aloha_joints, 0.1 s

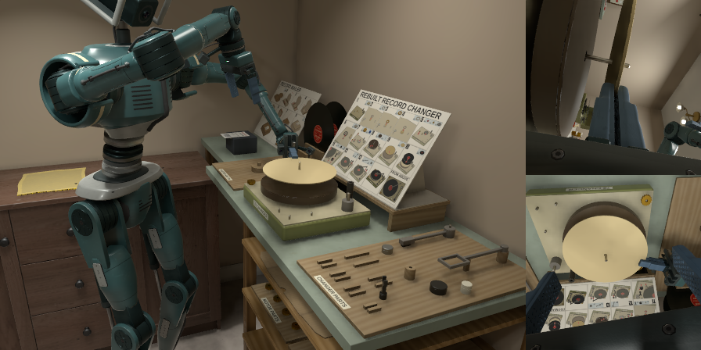R joints 108 8 -77 99 -79 89 -143, 367 86 367, 15 23 -96, -84 54 -1, 110. L joints 72 74 -121 88 33 59 -58, 444 300 132, 49 -87 -2, 1 -1 100, 2. Torso joints 493. Base. Camera 918 -1005 583, -39 85 -35, 91 42 1
[1.264, 1.296, -2.104, 1.540, 0.573, 1.038, -1.007, 0.02, 1.887, 0.145, -1.343, 1.731, -1.384, 1.560, -2.497, 1.00, 0.493, 0.000, 0.000, 0.000]

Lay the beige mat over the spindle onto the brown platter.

[1.251, 1.248, -2.143, 1.494, 0.597, 1.036, -1.044, 0.00, 1.885, 0.146, -1.345, 1.734, -1.386, 1.558, -2.496, 1.00, 0.494, 0.000, 0.000, 0.000]
